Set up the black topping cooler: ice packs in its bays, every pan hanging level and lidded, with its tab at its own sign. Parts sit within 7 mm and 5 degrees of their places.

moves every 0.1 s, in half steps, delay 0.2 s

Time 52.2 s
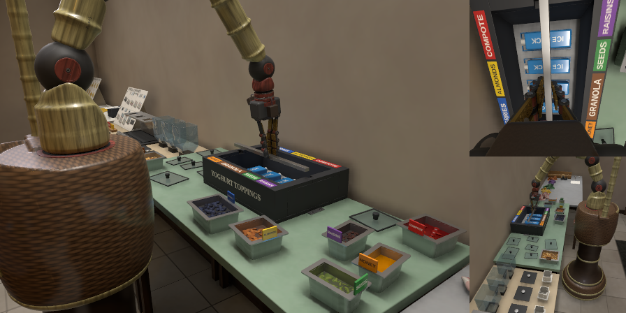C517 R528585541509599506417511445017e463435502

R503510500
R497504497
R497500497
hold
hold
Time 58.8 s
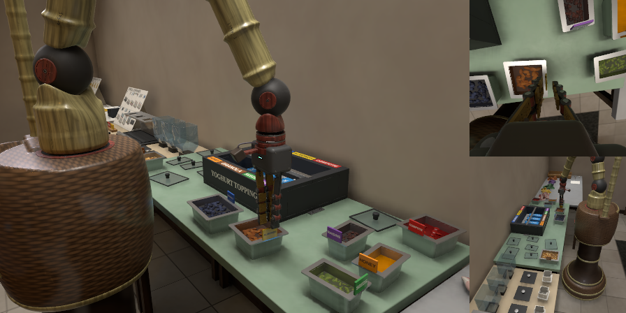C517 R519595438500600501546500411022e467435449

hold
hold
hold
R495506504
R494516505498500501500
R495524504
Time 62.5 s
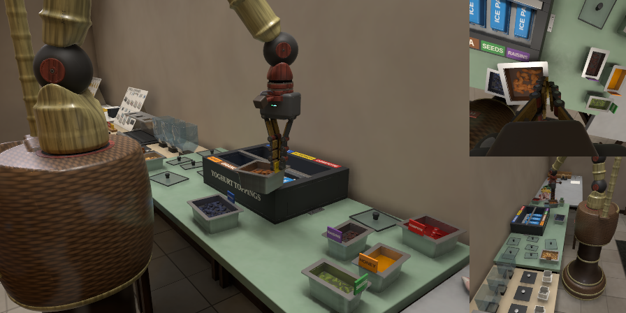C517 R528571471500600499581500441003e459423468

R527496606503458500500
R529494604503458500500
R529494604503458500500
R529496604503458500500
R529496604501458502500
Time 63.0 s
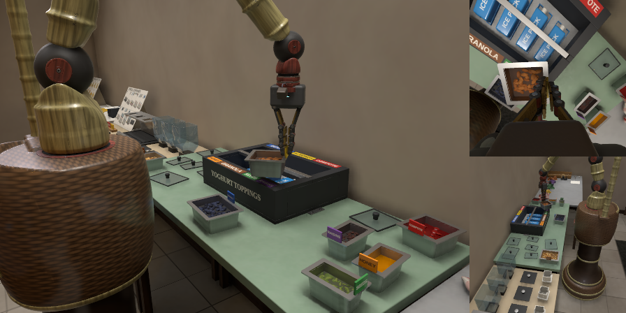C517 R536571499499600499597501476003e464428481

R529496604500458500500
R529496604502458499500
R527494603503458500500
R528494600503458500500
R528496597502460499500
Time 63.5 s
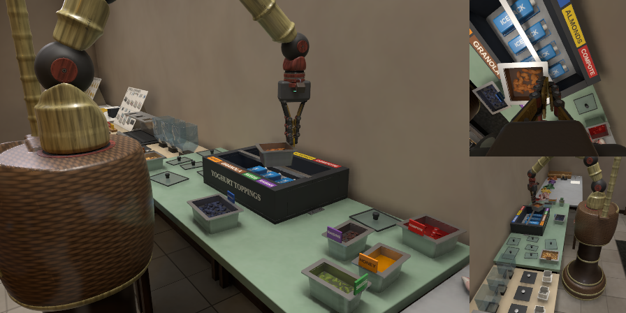C517 R545571528499600498599501516003e470436496

R526496589502464499500
R520496572501470502500
R516496555501478502500
R510504533502486499500
R503512516502492499500
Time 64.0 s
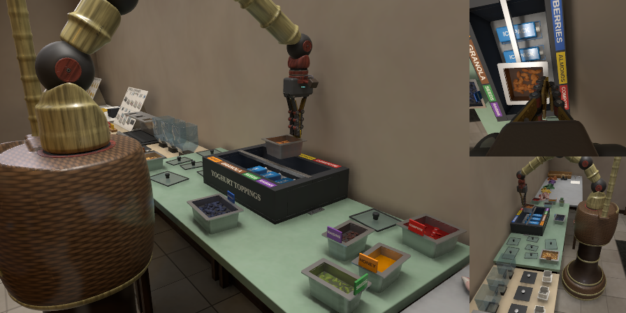C517 R552571553499600498587502549003e475446509

R500512503
R500510500
hold
hold
hold
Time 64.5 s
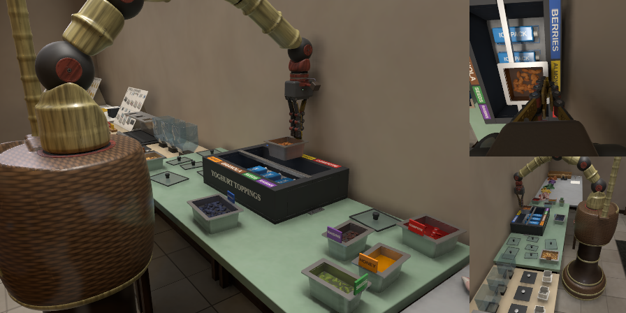C517 R554574559499600499583501556003e476450512

hold
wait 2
R499496496
R499496493
hold
hold
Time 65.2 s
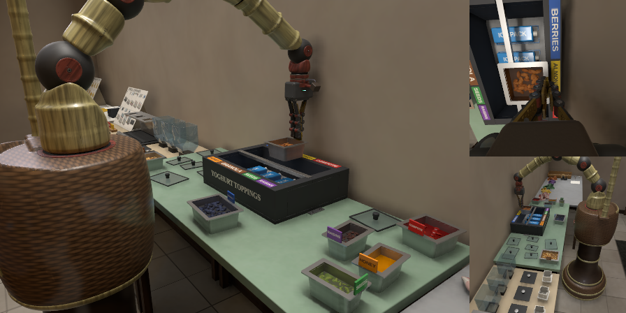C517 R554575559499600499583501555003e477450512

R499494498
hold
R500500497
R503510497
R503522497
R500534497
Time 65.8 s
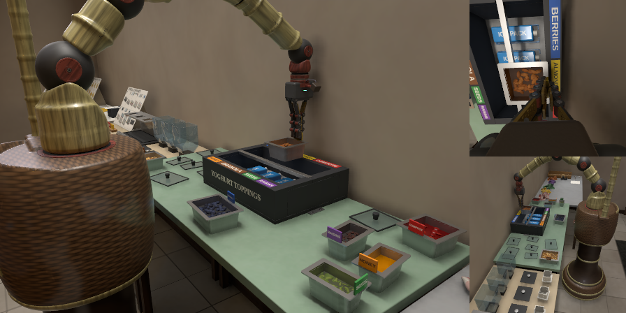C517 R554575558499600499583501555003e477451512

R497542497
R499542498
R499534498
R497524497
R499512498
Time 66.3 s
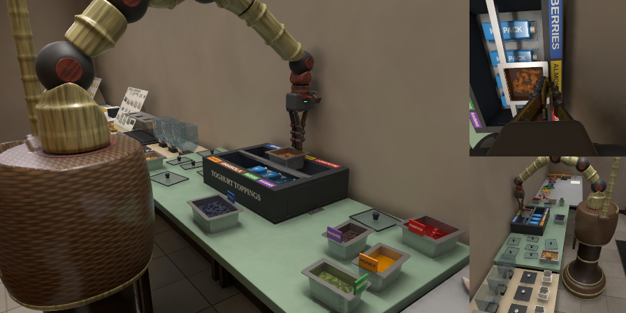C517 R555585558499600499583501555003e480457513

R497506497
R497502497
hold
hold
R499496498500498500514
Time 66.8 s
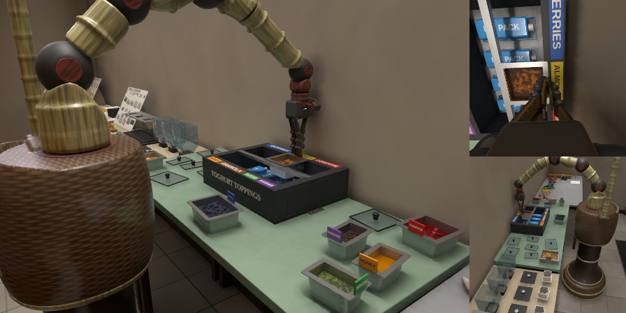C517 R555590558499600499583501555003e481459514

hold
hold
hold
hold
hold
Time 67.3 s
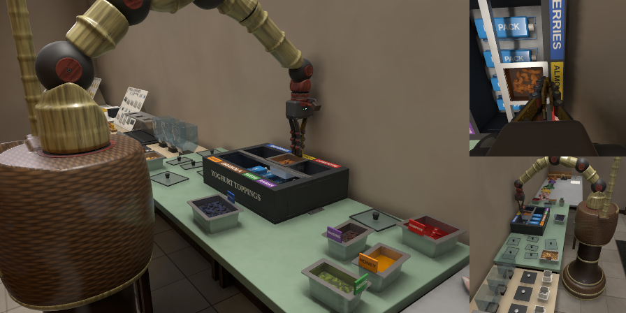C517 R555590558499600499583501556003e481460514

hold
hold
hold
hold
R497484497
R499468496
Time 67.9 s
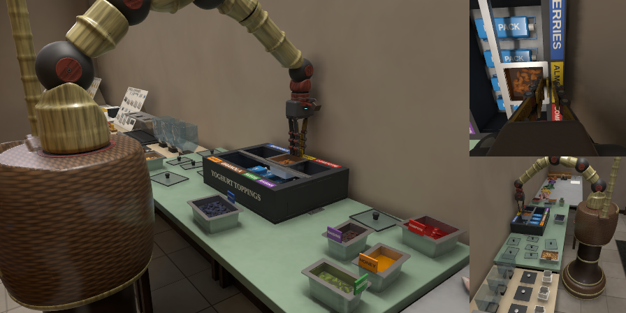C517 R555590558499600499583501556020e481460514

R502450490
R507444478
R519456455503502500500
R528480428
R538494407500504500500
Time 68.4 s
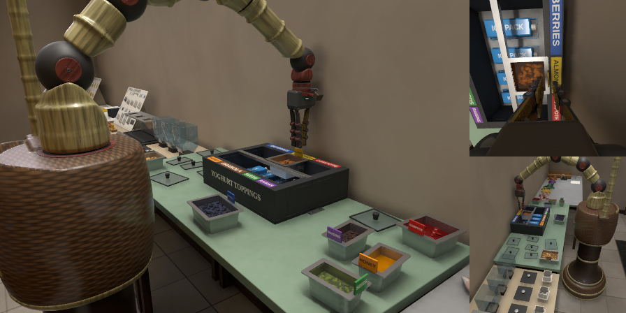C517 R556580555500600499583501556020e479454512

R545498393
R547496389500502500500
R544496389500502500500
R545496390499504498500
R545498390
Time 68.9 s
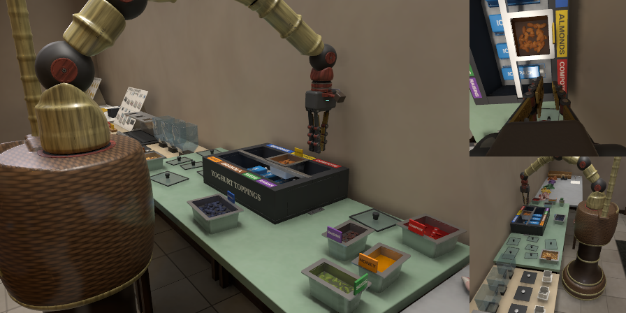C517 R568579529499600500584501554020e484452499

R545498390499502498500
R544498391500504500500
R544494391
R544496391499502498500
R544496391497502497500
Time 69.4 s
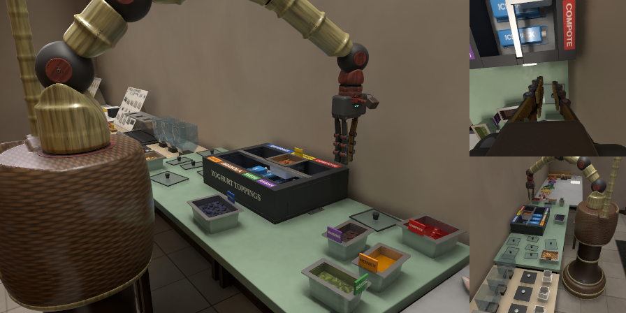C517 R581579499499600500586501551020e491455483

R544500391499504498503
R545506393
R544516391499502498500
R544524391499502498500
R542528395499504498500
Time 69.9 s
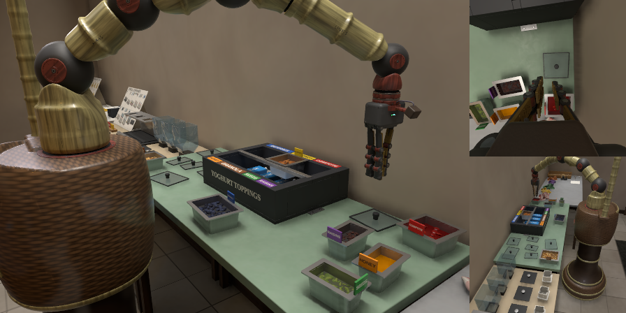C517 R594581469499600500587501549021e499464468

R537532408
R529532423
R518532448499502498500
R510528468
R504522486
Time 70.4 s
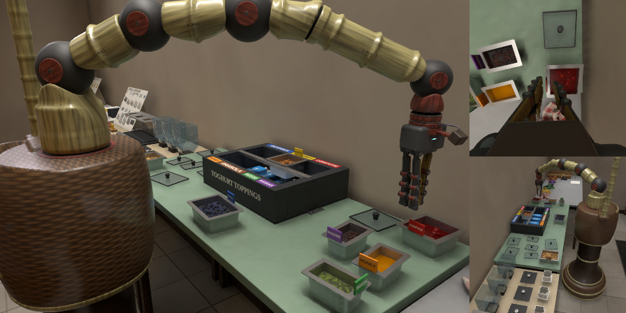C517 R605590444499600500588501547023e506483454

R499516496
R496506501
hold
hold
hold
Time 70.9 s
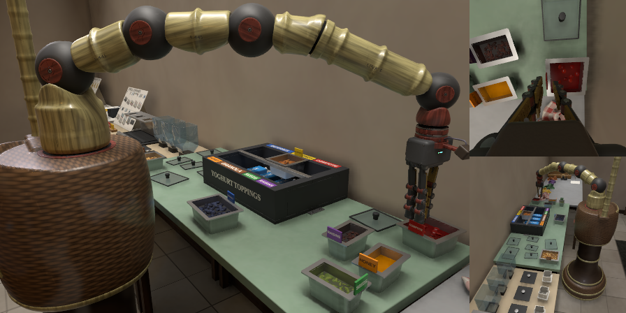C517 R606596441499600500588501547023e508491452

hold
hold
R494494505
hold
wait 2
R494506500
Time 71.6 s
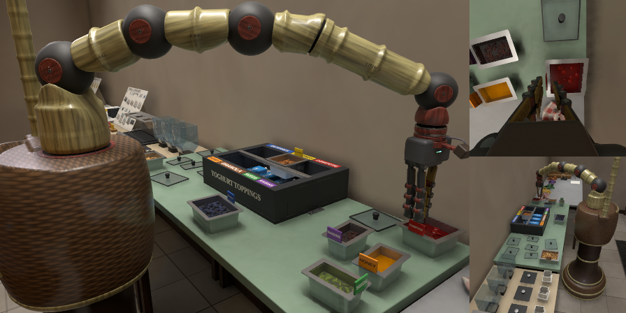C517 R606596441499600500588501547023e508490453

R492516499
R492526499
R494528500
R494524500
R496516501500500497500
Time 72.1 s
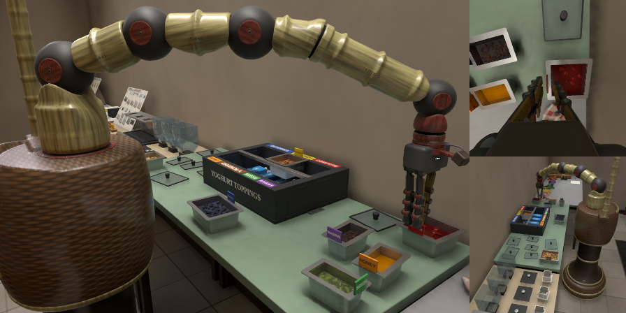C517 R606599441499600500588501547023e508492452

R496506501
hold
hold
hold
R496494501500500500477
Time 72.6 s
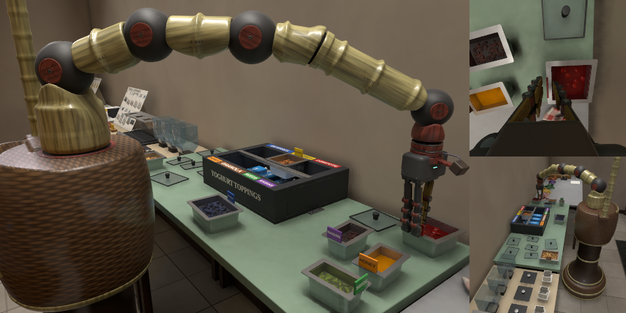C517 R606604441500600500588500547023e508494452

hold
hold
hold
hold
hold
hold
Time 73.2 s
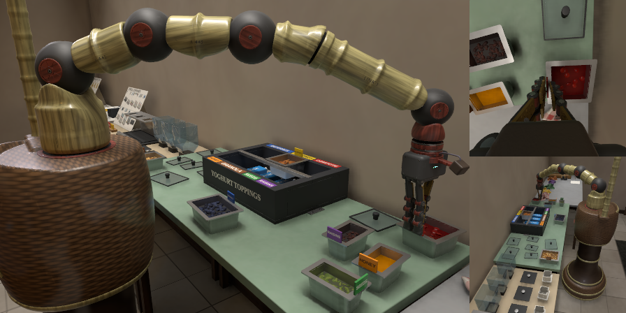C517 R606604441500600500588500547005e508494452

hold
hold
hold
hold
hold
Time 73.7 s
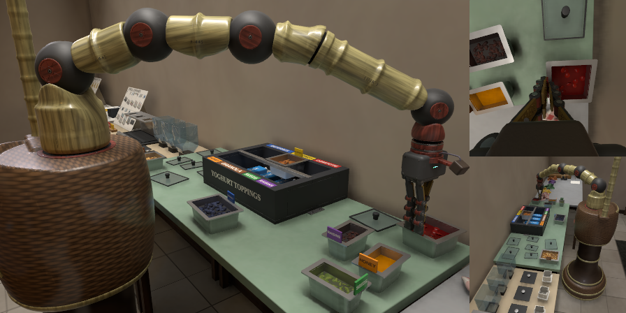C517 R606604441500600500588500547003e508494452

R496484501
R495466504500502500500
R493438511500510500500
R487416522500520500500
R481400540500536497500
R474398556502552499500
R469406571500564500500
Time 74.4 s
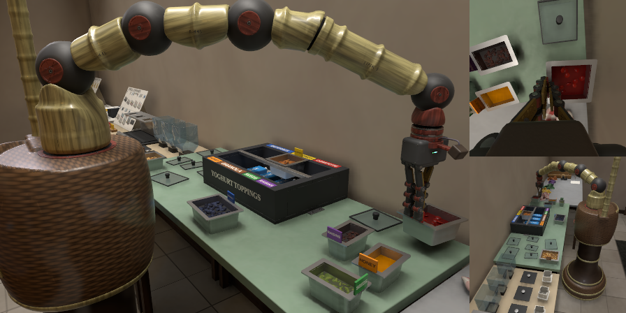C517 R605594443500600500592500540003e506485454

R470422579500572500500
R468448583501574502500
R468468583503574500500
R467486581502576499500
R467492581502576499500
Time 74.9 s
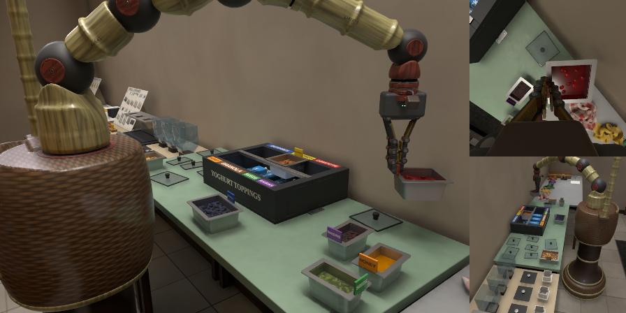C517 R598572462501600499598499481003e499463464

R467494581500576500500
R467494581500576500500
R467494581500576497500
R467494581500576497500
R467494581500576500500
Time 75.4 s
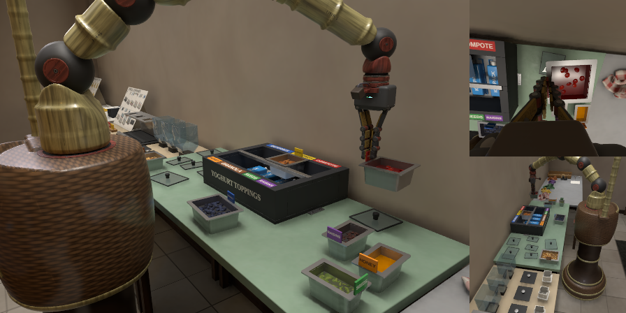C517 R590571482500600499567499426003e494456475

R467496581500576500500
R468496580500576500500
R467494581500576500500
R467494581500576500500
R467494581499574498500
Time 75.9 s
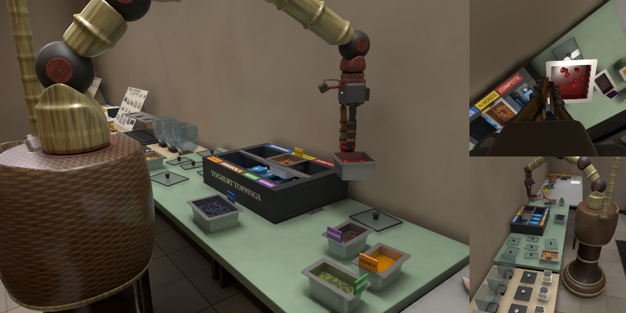C517 R581571506500600498494498400003e490453486

R468494577499572498500
R472494569500566500500
R476494555500554500500
R481496543500542500500
R487504527500528500500
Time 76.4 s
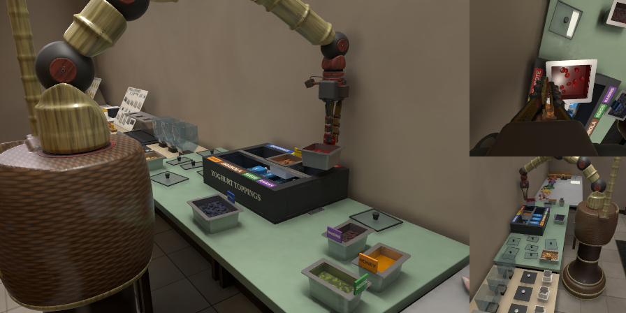C517 R573571527499600498432498426003e486452496

R490512516500516500500
R495514507
R497510500
R497504497500500503500
hold
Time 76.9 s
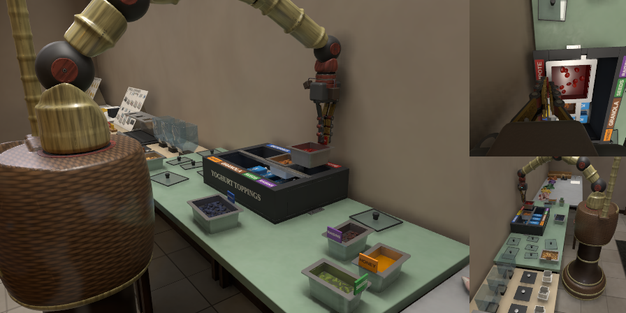C517 R571574535499600498417498444003e485453500

hold
hold
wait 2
R499496498
hold
hold
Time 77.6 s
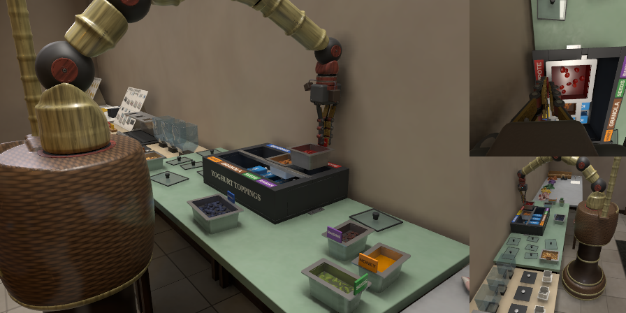C517 R571575535498600498417498444003e486454500

hold
R496504495500500497500
R498514494
R498528494
R500538497500500500500
R499544498
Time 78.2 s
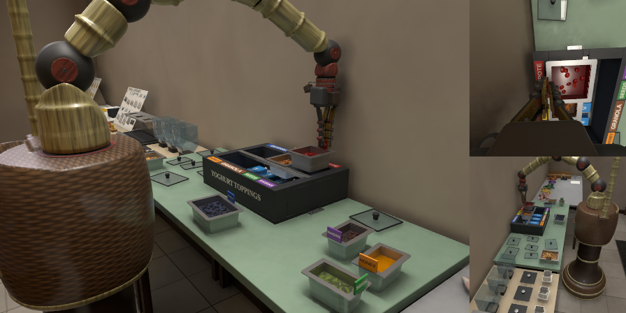C517 R571577534500600499417499444003e486455500

R497536500
R496526501
R496516501
R496510498
R499504498
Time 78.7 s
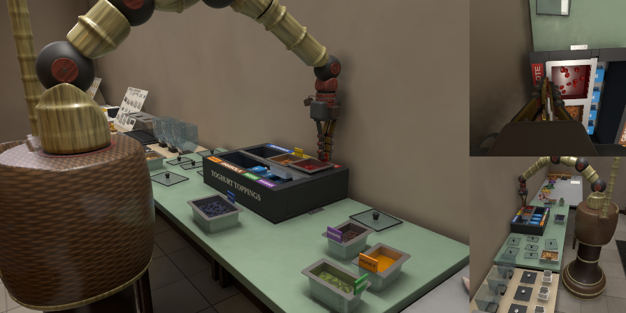C517 R571588534500600499417499444003e489461501

R499500498
R497496500
hold
hold
R497496500500500500514
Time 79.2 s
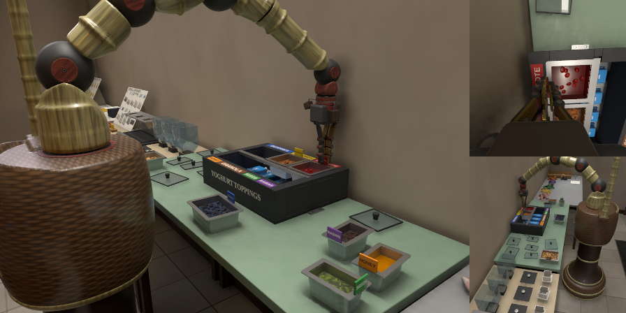C517 R571590534500600499417499444003e489462501

hold
hold
hold
hold
hold
hold
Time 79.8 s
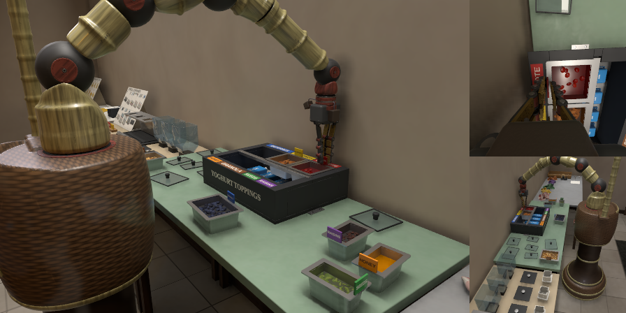C517 R571590534500600499417499444016e489462501

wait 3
R497484500
R496468498
R495450491
R493444480
R492458454
